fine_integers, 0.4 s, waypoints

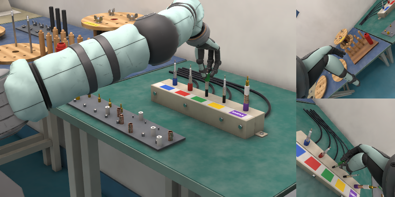R 729 -132 114, 0 0 -100, 100 -1 0, 6, tips 12 30 104, 20 49 106, 5 49 105. L 373 467 290, 0 0 -100, -100 0 0, 81, tips 13 10 103, 18 -89 104, 3 -90 105. Base. Camera -185 -946 544, 61 70 -38, 75 -66 -2
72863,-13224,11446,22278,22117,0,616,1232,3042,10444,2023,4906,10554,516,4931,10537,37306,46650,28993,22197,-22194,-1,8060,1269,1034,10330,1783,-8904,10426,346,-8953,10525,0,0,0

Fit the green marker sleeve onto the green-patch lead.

72855,-13249,7082,22284,22115,4,0,1376,3810,10175,1973,4587,10415,470,4585,10341,37272,46637,29010,22196,-22194,6,8060,1269,1034,10331,1783,-8904,10426,346,-8953,10525,-5,16,4
